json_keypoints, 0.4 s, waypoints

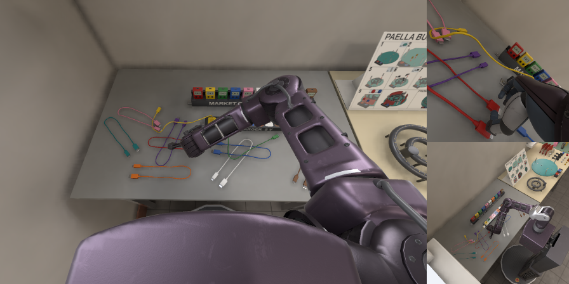R 434 58 815, 2 -1 -100, 99 -11 2, 16, tips 14 19 90, 14 59 92, 5 37 62, -8 34 55, -18 33 50. Base. Head 0 63. Camera 115 0 1431, 45 0 -89, 0 -100 0
{"arm": {"points": [431.0, 58.7, 934.6, 415.8, 59.9, 814.2, 451.7, 55.9, 815.0], "thumb": [14.2, 19.1, 90.1], "index": [14.2, 59.2, 91.6], "middle": [5.4, 36.6, 62.3], "ring": [-8.0, 33.6, 55.3], "little": [-18.1, 32.7, 50.2]}, "base": [0.0, 0.0, 0.000], "head": [-0.001, 1.099]}

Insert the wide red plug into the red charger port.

{"arm": {"points": [430.5, 57.7, 919.5, 415.5, 59.1, 799.1, 451.2, 55.1, 800.0], "thumb": [14.2, 18.9, 90.1], "index": [14.2, 59.0, 91.5], "middle": [5.4, 36.6, 62.1], "ring": [-8.0, 33.5, 55.0], "little": [-17.7, 32.6, 49.4]}, "head": [0.002, 1.098]}
